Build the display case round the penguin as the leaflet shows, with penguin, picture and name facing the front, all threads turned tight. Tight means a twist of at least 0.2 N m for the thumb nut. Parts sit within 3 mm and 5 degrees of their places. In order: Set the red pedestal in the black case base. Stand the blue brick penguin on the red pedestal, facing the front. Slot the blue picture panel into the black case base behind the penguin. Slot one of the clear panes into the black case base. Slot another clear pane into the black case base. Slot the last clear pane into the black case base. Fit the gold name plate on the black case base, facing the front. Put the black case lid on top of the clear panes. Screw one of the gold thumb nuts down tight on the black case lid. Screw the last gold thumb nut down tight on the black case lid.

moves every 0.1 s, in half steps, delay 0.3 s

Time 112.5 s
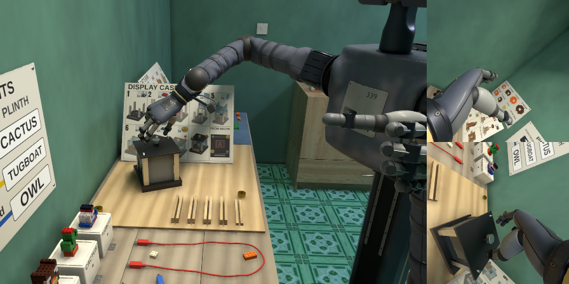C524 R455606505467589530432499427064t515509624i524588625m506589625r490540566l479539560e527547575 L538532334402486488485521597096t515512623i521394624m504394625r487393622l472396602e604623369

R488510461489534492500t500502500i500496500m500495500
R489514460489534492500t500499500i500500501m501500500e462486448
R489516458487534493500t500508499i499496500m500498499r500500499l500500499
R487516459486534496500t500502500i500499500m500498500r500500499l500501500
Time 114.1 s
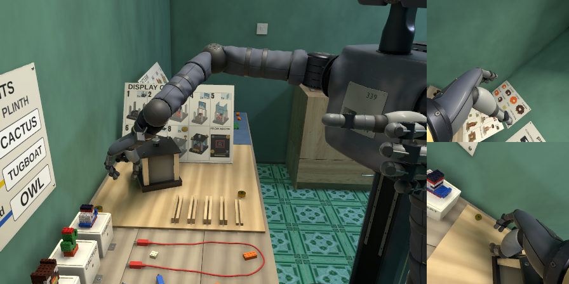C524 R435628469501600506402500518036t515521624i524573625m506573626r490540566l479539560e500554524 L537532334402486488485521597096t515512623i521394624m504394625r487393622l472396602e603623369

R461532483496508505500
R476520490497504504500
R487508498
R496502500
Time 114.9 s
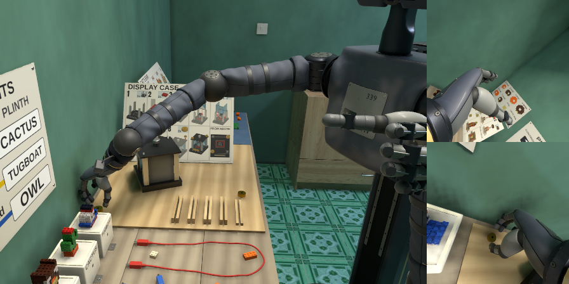C524 R420641461500600500405500531036t515521624i524573625m506573626r490540566l479539560e500567506 L537532334402486488485521597096t515512623i521394624m504394625r487393622l472396602e603623369

R501510502
R501522502t500503500i500497500m500495499
R498526501t500510500i500489500m500489499
R498522501t500504500i500499500m500498499r500500499l500500499
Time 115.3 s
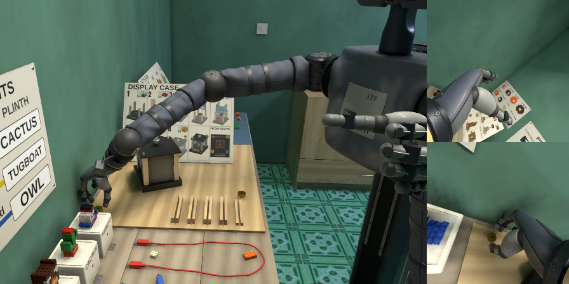C524 R419641461500600500405500531036t515521624i524573625m506573626r490540566l479539560e500567506 L537532334402486488485521597096t515512623i521394624m504394625r487393622l472396602e603623369

R501514502t500501500i500499500m500499500r500501500
R502506499t500499500i500499500m500501500r500501500
Rt500504500i500495500m500496500r500500499
Rt500502500i500498500m500498500r500499500l501500500
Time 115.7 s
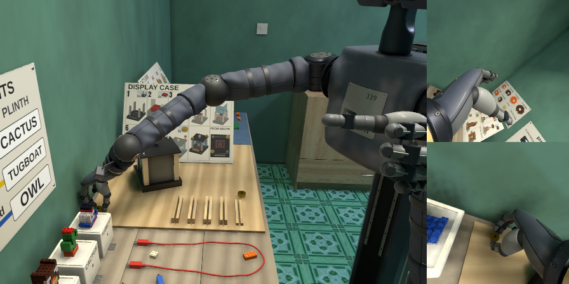C524 R419646461500600500405500532025t515527624i524568625m506567625r490540566l478539560e501570504 L537532334402486488485521597096t515512623i521394624m504394625r487393622l472396602e603623369

Rt500504500i500496500m500496500
Rt500501500i500499500m501500500
Rt500506498i499496499m500498499r500500499l500500499
Rt501511497i499495498m500496498r500500497l500500497
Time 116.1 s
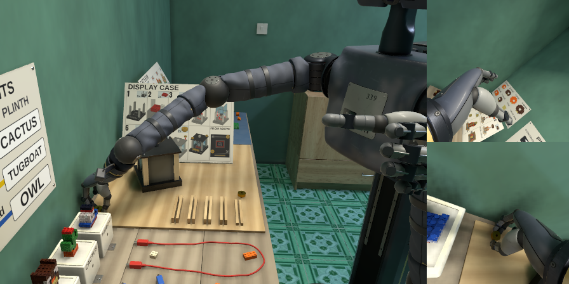C524 R419647461500600500405500531022t515529624i524565625m506565625r490540566l479539559e501570504 L537532334402486488485521597096t515512623i521394624m504394625r487393622l472396602e603623369

R500498500t501512497
R501488502t501507498i500496499r500500497l501501497
R506476503503498501500r500500497l501501498
R521458509503492501500l501501498e493456545
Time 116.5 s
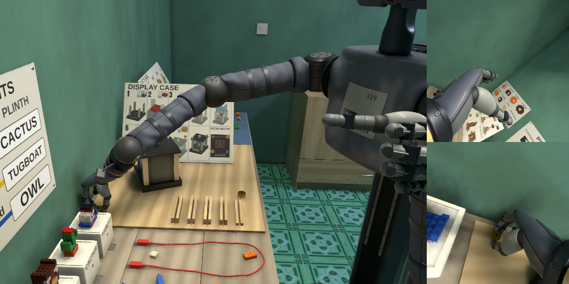C524 R419647461500600500405500531019t515530624i523564625m506565624r490540563l479539557e501570504 L537532334402486488485521597096t515512623i521394624m504394625r487393622l472396602e603623369

R541446516500484500500r500500497l500500498
R559434525499478498500
R573430528499474498500t501509498i499495499r500501497l500500498
R575426529499472498500t501510498m500495499l500501498e517444605
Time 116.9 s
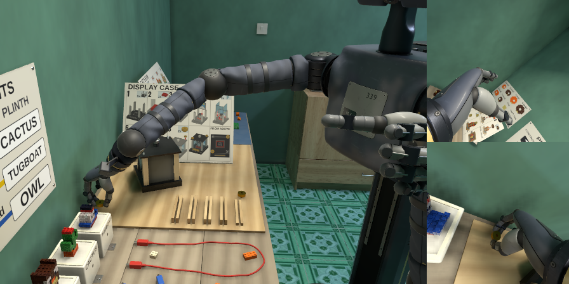C524 R424638463499600501403499526019t515530624i524564625m506564624r490540560l479540554e499562513 L537533334402486488485521597096t515512623i521394624m504394625r487393622l472396602e604623370

R574428530499468498500t501511497e523450599
R560440531501456497500t501511497i499494498m499494498r499501499l500501499e529464594
R541452530501444497500i499493498l500501499e532472583
R525466529501438497500t501511497r500501499
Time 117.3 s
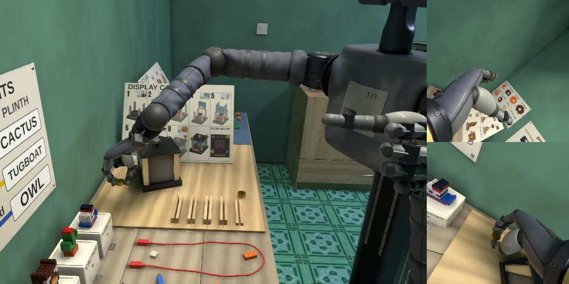C524 R439624469499600500400499505019t515530624i524564625m507564625r490541558l479541552e502551536 L537533334402486488485521597096t515512623i521394624m504394625r487393622l472396602e604623369

R513472527499436498500
R507478526500436500500
R505480525500438500500r499501499
R502482524499438498500
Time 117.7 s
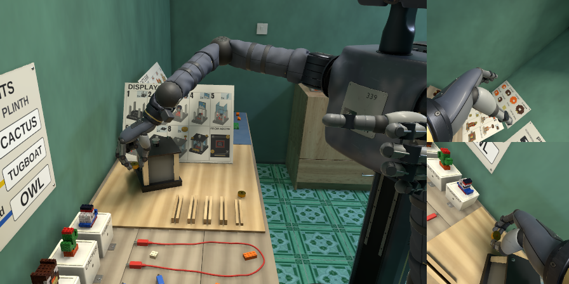C524 R446615475500600500407500462018t515531624i524563625m506564625r490542557l478542551e509547552 L537532334402486488485522597096t515512623i521394624m504394625r487393622l472396602e603623369

R502484524499436498500
R502484524500436500500
R502484524500436500500
R505484525500436500500e494512494
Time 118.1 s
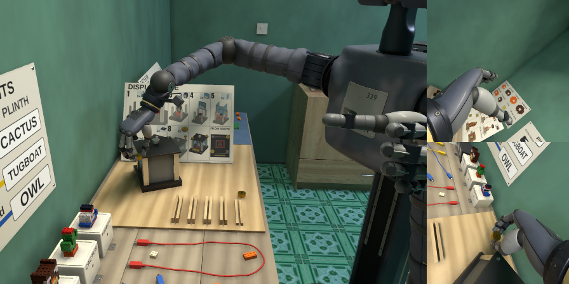C524 R447611480500600500434501425018t515531624i524563625m506564625r489542556l478542551e513549559 L537532334402486488485521597096t515512623i521394624m504394625r487393622l472396602e603623369

R504484523500436500500e490510485
R504484523500436500500e486510478
R504486523500436500500e481506469
R504486523500438500500
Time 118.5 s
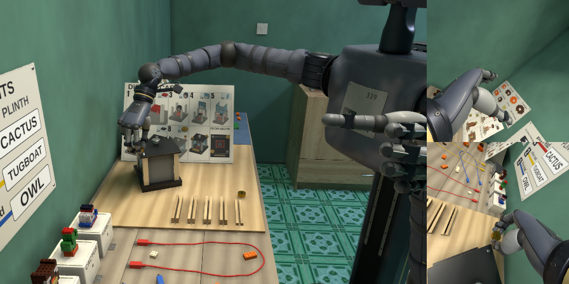C524 R447608486500600501475501403018t515531624i524563625m506564625r489542556l478542551e512552558 L537532334402486488485521597096t515512623i521394624m504394625r487393622l472396602e604623369

R503488521500438500500
R502504520502446499500
R501522515502458499500
R500528509502476499500t501510498i499495499r500501500
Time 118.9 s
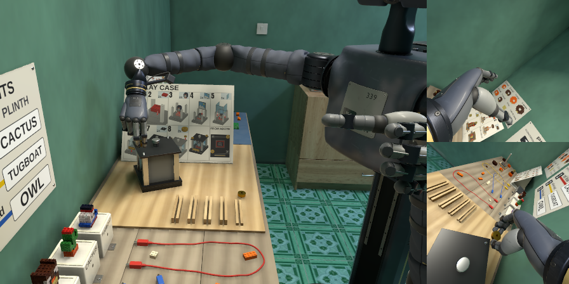C524 R448605491500600500521500402018t515531624i524563625m506564625r489542556l478542551e508553551 L537532334402486488485521597096t515512623i521394624m504394625r487393622l472396602e603623369

R500524504t501508498i499496499m500496499
R501514502
R500506500
hold
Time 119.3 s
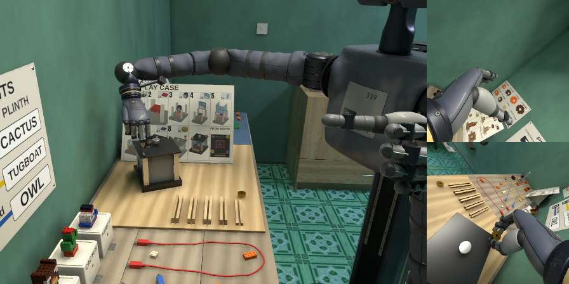C524 R448610493500600500540500408018t515530624i524563625m506564625r490543556l478542551e505556546 L537532334402486488485521597096t515512623i521394624m504394625r487393622l472396602e603623369

hold
hold
hold
R501502502
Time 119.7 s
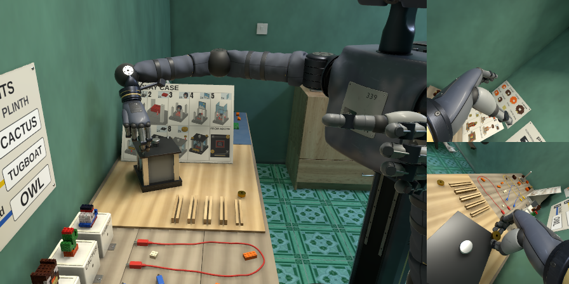C524 R448611493500600501540501408019t515530624i524563625m506564625r490543556l478542551e505556545 L537532334402486488485521597096t515512623i521394624m504394625r487393622l472396602e603623369

R502506504498500501500
R502510504
R501510502
R500510500
R499510498
R500510500
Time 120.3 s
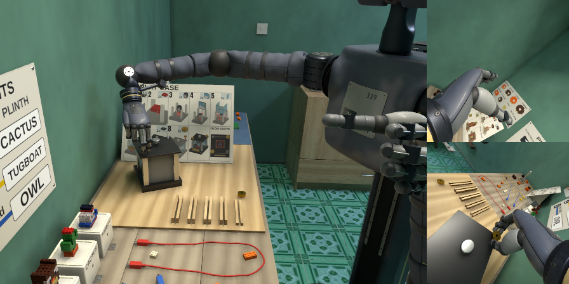C524 R448612493500600500540500408019t515530624i524563625m506564625r490543556l478542551e506557546 L537532334402486488485521597096t515512623i521394624m504394625r487393622l472396602e603623369

hold
Rt500509498m500495498
Rt500510498i499495499m500494498
Rt500512497
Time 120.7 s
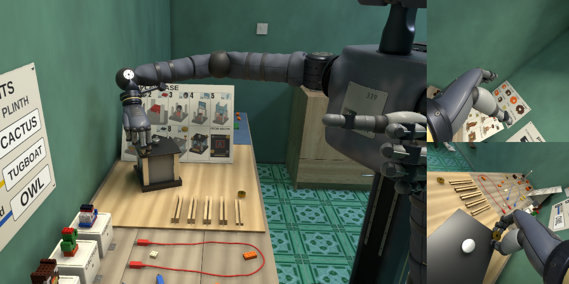C524 R448614493500600500540500408018t515530624i523563625m506564625r490543556l478542551e506558546 L538532334402486488485521597096t515512623i521394624m504394625r487393622l472396602e603623369

R500504500500508500500
R500504500500520500500e507490521
R500504500502546499500t501511497
R498504501502580499500
R498504501500596500500
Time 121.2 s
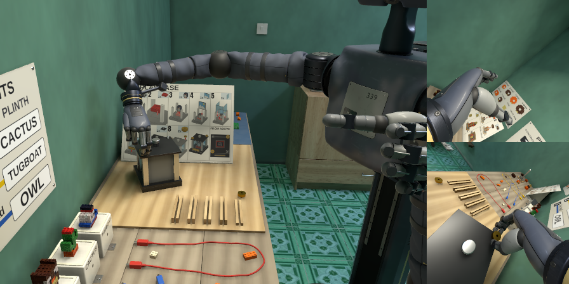C524 R448614493500600500534500406018t515530624i523563625m506564625r490543556l478542551e506557548 L538532334402485488485521597096t515512623i521394624m504394625r487393622l472396602e603623369

R499504503498594501500t501510497m500495498e546480566
R498504501498586501500
R498504501498578501500e523474529
R498504501500572500500t501511497m500494498
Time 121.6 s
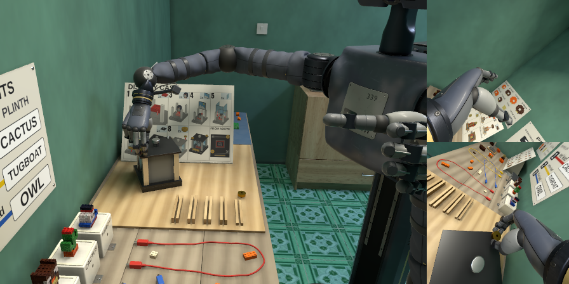C524 R448614493500600501473501404018t515531624i523563625m506564625r490543556l478542551e515554562 L538532334402486488485522597096t515512623i521394624m504394625r487393622l472396602e603623369

R499504503500570500500t501512497
R499504503500570500500e503478501
R499504503500572500500
R499504503503576501500i499495498
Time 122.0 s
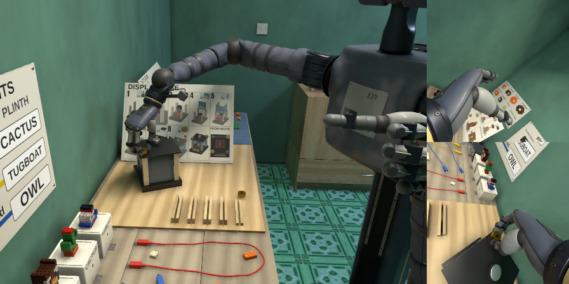C524 R448614493500600500427500432018t515530624i523563625m506564625r490543556l478542551e518549567 L538532334402486488485521597096t515512623i521394624m504394625r487393622l472396602e604623369

R499504503503582501500
R499504503500594500500e467488452
R499504503500606500500
R499504503502610499500
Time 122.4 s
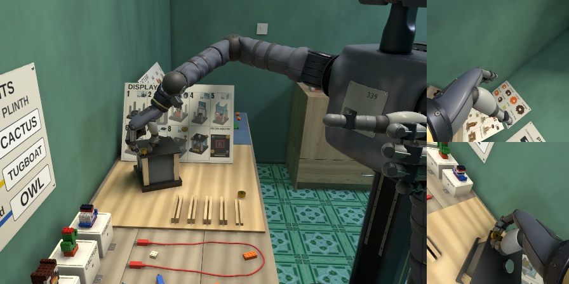C524 R448614493500600500402500481018t515531624i523563625m506564625r490543556l478542551e516547563 L538532334402486488485521597096t515512623i521394624m504394625r487393622l472396602e604623369

R499504503502610499500e453492407
R499504503502610499500
R500504504504606498500
R500504504501600497500
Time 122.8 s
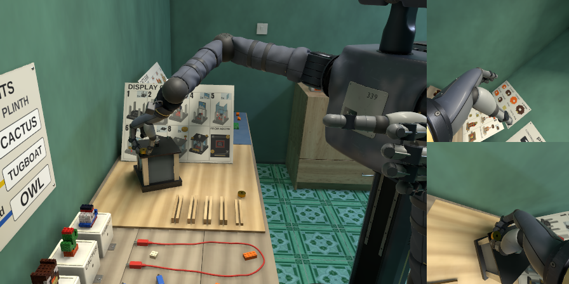C524 R448614492500600499417500556018t515530624i523562625m506563625r490543556l478542551e507544548 L538532334402486488485521597096t515512623i521394624m504394625r487393622l472396602e603623369

R502504504501584497500t500508498i500497500m500497499e481514433
R502506504502552499500t500501500i500499500m500499500
R502506504502514499500t500499500i500502500m500501500
R502506504501476497500t501498500i500503500m500503500
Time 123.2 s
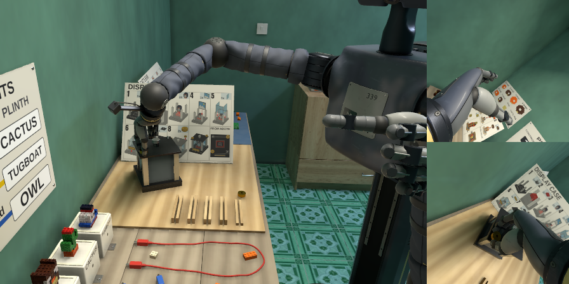C524 R448614493500600500474500597018t515530624i523562625m506563625r490543556l478542551e501547531 L537533334402486488485521597096t515512623i521394624m504394625r487393622l472396602e603623369

R501504502499444498500t500497500i500505500m500504500
R501502502500418500500t500497500i500504500m500504500e519482563
R503500501500400500500i500504500
R503500501499394498500
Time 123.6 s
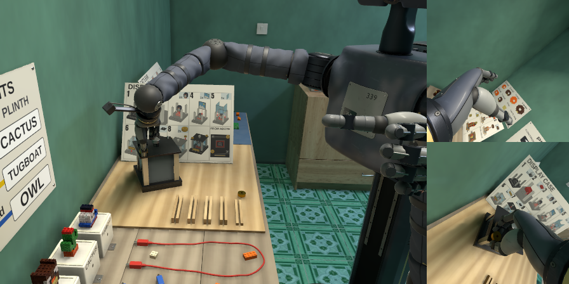C524 R448615493500600500463500593024t516526625i523565625m506566625r490543556l478542551e502547533 L537533334402486488485521597096t515512623i521394624m504394625r487393622l472396602e603623369

R500500500499394498500e540498590
R500500500497394499500r500500501l500500501
R500500500498396501500m500501500r500499502
R501500502498402501500t497501499e542506564
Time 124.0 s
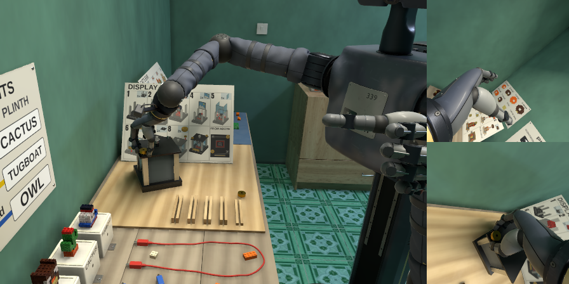C524 R448615493501600501409500542029t516524625i523568625m506568625r490543556l478542551e508545551 L537532334402486488485522597096t515512623i521394624m504394625r487393622l472396602e603623369

R498500505500408500500t494501499l500499501
R498500508500418500500t491501499
R496500509498426501500t488499500
R497502511497430499500t487496500
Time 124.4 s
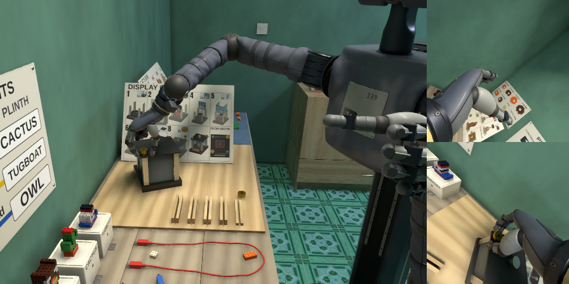C524 R449615492501600501404501470029t523525624i523569625m506569625r490542558l478542552e516546563 L538533334402486488485521597096t515512623i521394624m504394625r487393622l472396602e604623369

R497500506499432498500 L499498503
R497500499500432500500t498498500m500499500e493532495
R498500496497428499500t501499500
R500500500497422499500t504500501r500500502l501499502
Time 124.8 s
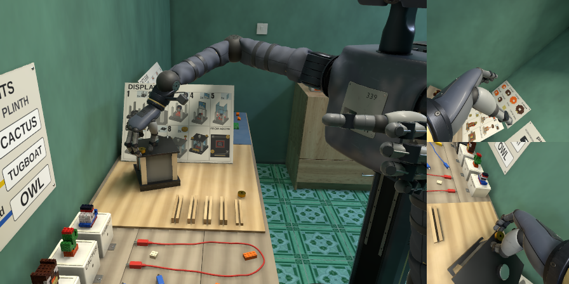C524 R448615494500600501432501426030t511524624i523569625m506570625r490542558l478541553e518548566 L537532334402486488485522597096t515512623i521394624m504394625r487393622l472396602e603623369

R498500501500414500500r500499503
R500500500500408500500t503500500l501499502
R499502498500408500500t502500500l501500502
R499500498500420500500t500505500i500497500m500496500r500499506l501499505
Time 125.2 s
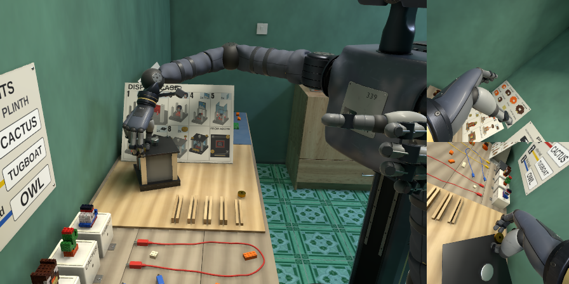C524 R448615493500600501483501401030t514524624i523569625m506569625r490542560l478540554e514555561 L537532334402486488485522597096t515512623i521394624m504394625r487393622l472396602e603623369

R499500498500450500500t499504500r500499505
R500500500500486500500t499499500i500496500m500496500
R500502500500524500500i500496501m500497501l500500501
R500502500502556499500t498505499i500501500m499500500e525488555
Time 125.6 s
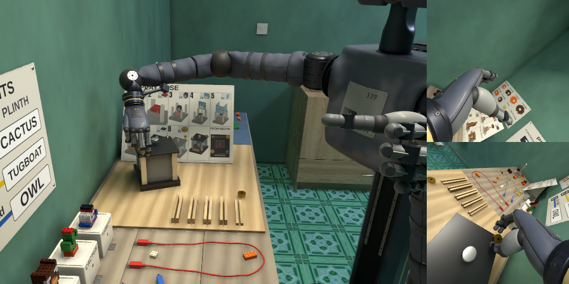C524 R448615493500600500537500407027t517524625i523566625m506566625r490540565l479539559e506558547 L537532334402486488485521597096t515512623i521394624m504394625r487393622l472396602e603623369

R499502503503582501500t500511498i500499499m500499499r500501498l500501498
R501502502500594500500t501515497i500497498m500497498r500500497l501500497
R502500499498590501500r500500497l501500497
R503500496498582501500t502511498m500495499r500500497l501501497
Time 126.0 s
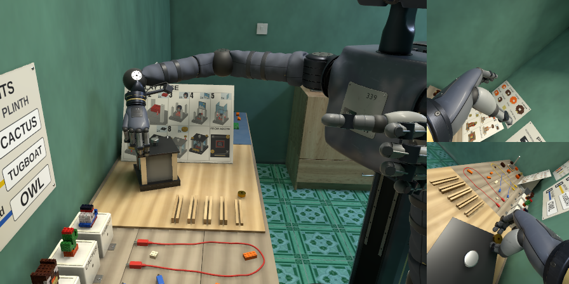C524 R448615493500600501502501400023t514526624i523565625m506564625r490540565l479539559e511557556 L537532334402486488485521597096t515512623i521394624m504394625r487393622l472396602e603623369

R503500496500576500500t502509498i500498500m500493498r500500497l501500497e522476527 L501502497
R504500498500572500500r500500497l500500498
R502500499501570502500t502509498i499498500m499491497r500500497l500500498
R502500499501570502500m499492498r500501497l500500498
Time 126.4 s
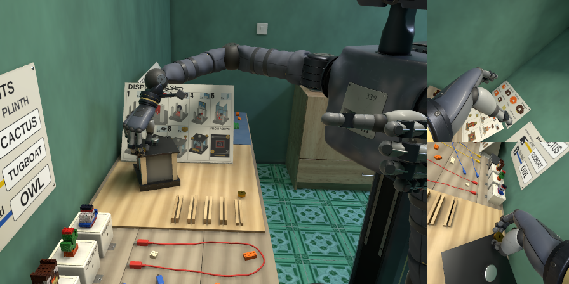C524 R448615493501600501444501417017t514531624i523561624m506565625r490540561l479540555e518553566 L537532334402486488485522597096t515512623i521394624m504394625r487393622l472396602e603623369

R503502501500574500500l500501498
R503502501500584500500i500498499r500501498
R503502501502594499500i500497499m500491497r500501498l500501499
R504502503502602499500l500501499
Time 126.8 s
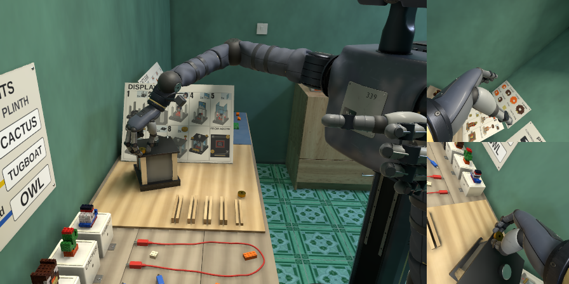C524 R448615493500600500410500456016t514532623i523561624m506566626r490541558l479540553e518550566 L537532334402486488485521597096t515512623i521394624m504394625r487393622l472396602e604623369

R504502503503606501500t501506498r500501499
R504502503503608501500r499502499l500501499
R503502505502610499500t499506498e455498410
R503502505502610499500m500489496 Le500500500
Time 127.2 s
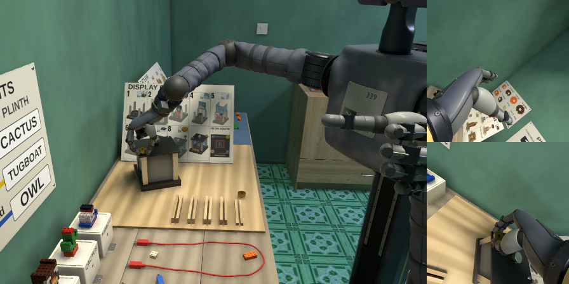C524 R448615492500600499403500526016t516533624i523561624m506566626r490542556l478541551e511551556 L537533334402486488485521597096t515512623i521394624m504394625r487393622l472396602e604623369

R504502503502604499500t498507498m500491497
R505500502502596499500m499491497
R505500502502574499500t499504499i500499500m499496499
R505500502502542499500t500501500i500501500m500501500
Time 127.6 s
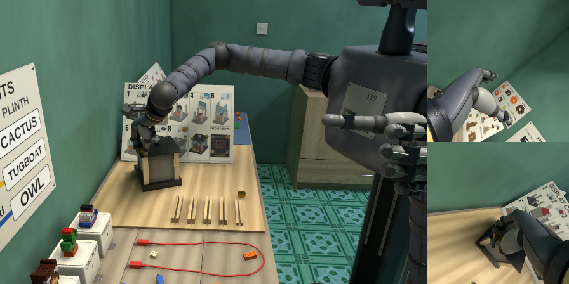C524 R447615493500600499450501587016t516531624i523560624m507565625r490543556l478542551e503551538 L537532334402486488485521597096t515512623i521394624m504394625r487393622l472396602e603623369

R505500502502518499500t500499500i500502500m500502500
Rt500497500i500503500m500503500
Rt500496500i500504500m500504500
Rt500497500
